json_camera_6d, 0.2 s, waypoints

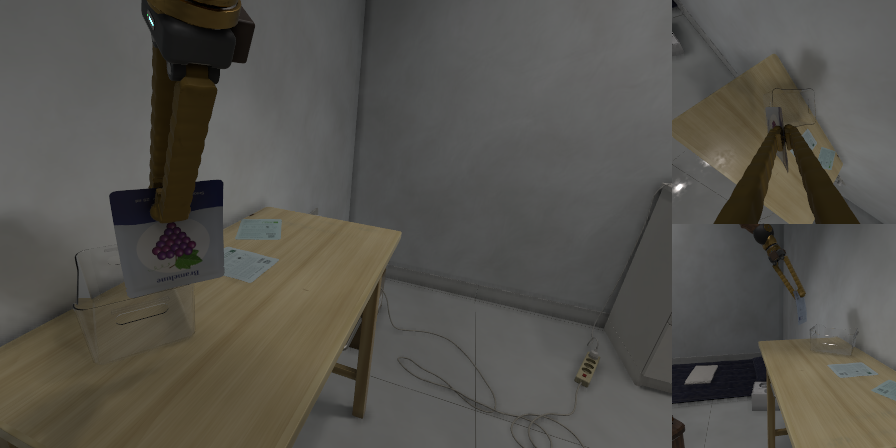R -197 -30 405, -41 61 68, -49 -77 41, 0. Camera 395, 6 -93 -37
{"arm": {"position": [-0.197, -0.030, 0.405], "rotation": [-0.772, 0.168, -0.613, -0.490, -0.772, 0.406], "gripper": 0.000}}

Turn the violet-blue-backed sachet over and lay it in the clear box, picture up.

{"arm": {"position": [-0.225, -0.021, 0.385], "rotation": [-0.816, 0.159, -0.556, -0.463, -0.755, 0.463], "gripper": 0.000}}
